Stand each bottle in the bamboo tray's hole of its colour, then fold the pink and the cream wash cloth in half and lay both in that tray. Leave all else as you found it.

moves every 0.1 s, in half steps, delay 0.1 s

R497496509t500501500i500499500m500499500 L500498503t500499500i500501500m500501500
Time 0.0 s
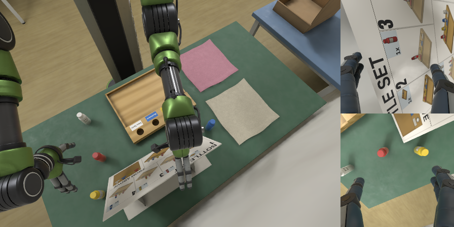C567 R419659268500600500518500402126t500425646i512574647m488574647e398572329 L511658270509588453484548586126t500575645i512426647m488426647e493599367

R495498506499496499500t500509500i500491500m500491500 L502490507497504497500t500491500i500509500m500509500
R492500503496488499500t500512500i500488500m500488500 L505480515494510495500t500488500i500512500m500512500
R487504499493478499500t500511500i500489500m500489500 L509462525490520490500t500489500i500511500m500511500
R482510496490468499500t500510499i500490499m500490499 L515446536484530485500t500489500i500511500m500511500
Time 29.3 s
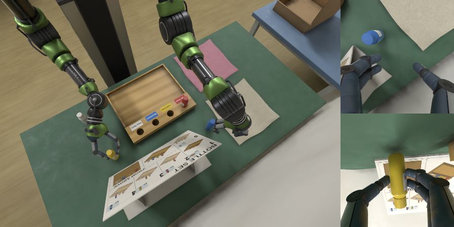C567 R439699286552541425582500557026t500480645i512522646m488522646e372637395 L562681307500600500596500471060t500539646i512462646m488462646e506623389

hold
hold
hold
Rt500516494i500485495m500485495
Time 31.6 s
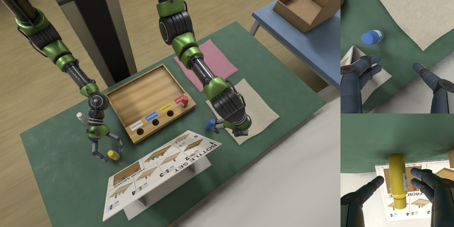C567 R439701286549550429582500557051t500466645i512534646m488534647e373638394 L562681307500600500596500471060t500539646i512462646m488462646e506623389

R502492499540500526500
R504492498541500528500
R504492498541500528500
R503492497541500530500
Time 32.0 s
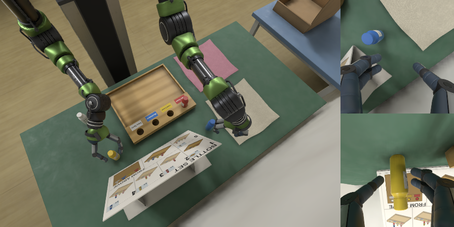C567 R439700286541569441583500556051t500466645i512534646m488534647e375638392 L562681307500600500596500471060t500539646i512462646m488462646e506623389

R504494498543500529500
R504494498543500529500
R504494498542500527500
R503494497541500528500
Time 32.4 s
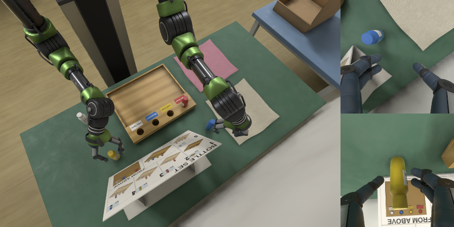C567 R440700286528587460583500556051t500466645i512534646m488534647e382640385 L562681307500600500596500471060t500539646i512462646m488462646e506623389

R503494497541500528500
R502494495541500530500
R502494495541500530500
R503494497538500527500
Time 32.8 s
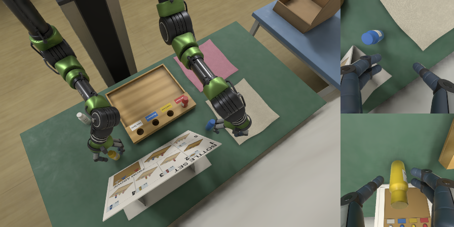C567 R440699285512598482582500557051t500466645i512534646m488534647e391641374 L562681307500600500596500471060t500539646i512462646m488462646e506623389

R503496497531500521500
R502496499522500515500
R500498500512500508500
hold
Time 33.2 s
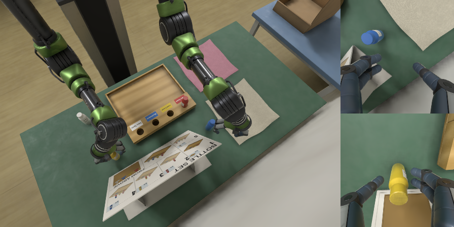C567 R440699285500600499582500557051t500466645i512534646m488534647e400639363 L562681307500600500596500471060t500539646i512462646m488462646e506623390

hold
hold
R499498503t500503500i500496500m500496500 L498496520
Rt500504500i500495500m500495500 L498494545500498500500
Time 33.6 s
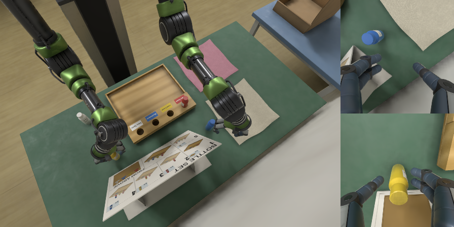C567 R440699285500600500582500557050t500466645i512533646m488533647e401639363 L562681307500600500596500471060t500539646i512462646m488462646e506624390

Rm500495500 L496490580
Rt500504500i500495500m500495500 L495486609500496500500
Rt500504500i500495500m500495500 L492484628500496500500
Rt500504500m500495500 L492484632500496500500
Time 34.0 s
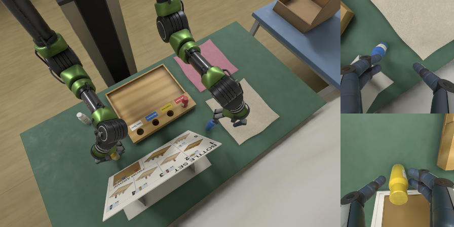C567 R440699285500600500582500557039t500471645i512527646m488527647e400639363 L561679323500600499596500472060t500539646i512462646m488462646e501632403

Rt500504500i500496500m500495500 L493484634500496500500
Rt500504500i500496500m500495500 L492484632503496501500
R500498500t500504500i500496500m500495500 L493486634503496501500
Rt500504500i500496500m500495500 L493484634503496501500
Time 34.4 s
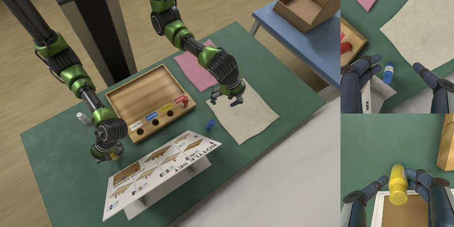C567 R440699285500600500582500557029t500476645i512522646m488522647e401639363 L560676345500600499597500475060t500539646i512462646m488462646e494638419

Rt500504501i500496500m500495500 L493484634500496500500
R501496502t500499501i500496501m500500499 L492484632500494500500
R507480506500496500500t500500501i500501500m500499499 L492484632
R520462511500490500500t500509497i500494498m500492498 L492484632502496499500
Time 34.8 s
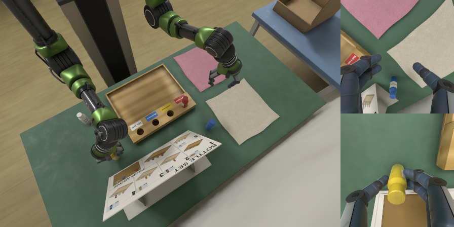C567 R440699285500600500582500557027t500476646i512520647m488520647e401639363 L559674364500600499597500477060t500539646i512462646m488462646e488640430

R547448523500478500500t500518493i500489496m500486496 L492484632502496499500
R574444535502468499500i500488496 L493486630503496501500
R601444546502462499500t500518493i500487495m500485495 L493488610503496501500
R615446553502458499500t500519492i500485494m500483494 L496490585
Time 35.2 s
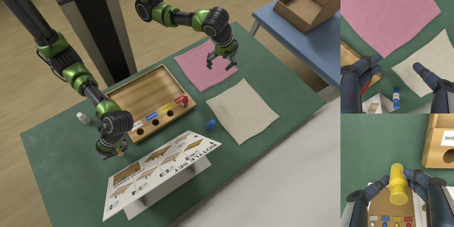C567 R451689290500600501572500569023t500480645i512519646m488519647e403639363 L558672388500600499598500479060t500539646i512462646m488462646e475640442

R621448558502458499500t500521491i500483493m500481493 L496494550
R621452563501458497500
R617456573503458497500
R612462582503458497500
